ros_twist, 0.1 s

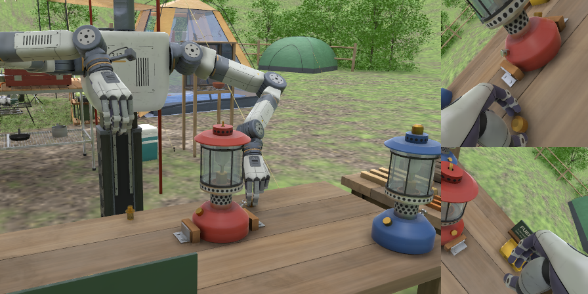R 543 -131 301, 0 0 -100, 96 29 0, 17, tips 15 31 124, 21 63 125, 4 63 125, -12 64 122, -28 66 109. L 466 285 24, 0 0 -100, -96 29 0, 35, tips 15 -20 124, 24 -70 125, 7 -71 126, -10 -42 57, -22 -41 51. Base. Camera 1548 -340 524, -87 42 -26, 43 90 2

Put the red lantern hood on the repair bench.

right_twist: {linear: {x: 0.000, y: 0.000, z: 0.000}, angular: {x: 0.00, y: 0.00, z: 0.00}}
right_gripper: {position: 0.017}
right_thumb: {thumb_x: 0.000, thumb_y: 0.000, thumb_z: 0.000}
right_index: {index_x: 0.000, index_y: 0.000, index_z: 0.000}
right_middle: {middle_x: 0.000, middle_y: 0.000, middle_z: 0.000}
right_ring: {ring_x: 0.000, ring_y: 0.000, ring_z: 0.000}
right_little: {little_x: 0.000, little_y: 0.000, little_z: 0.000}
left_twist: {linear: {x: 0.003, y: -0.002, z: 0.177}, angular: {x: 0.00, y: 0.00, z: 0.00}}
left_gripper: {position: 0.079}
left_thumb: {thumb_x: 0.000, thumb_y: -0.015, thumb_z: 0.002}
left_index: {index_x: 0.001, index_y: -0.011, index_z: 0.003}
left_middle: {middle_x: 0.000, middle_y: -0.013, middle_z: 0.003}
left_ring: {ring_x: 0.001, ring_y: -0.003, ring_z: -0.013}
left_little: {little_x: 0.000, little_y: 0.000, little_z: 0.000}
cmd_vel: {linear: {x: 0.000, y: 0.000}, angular: {z: 0.00}}
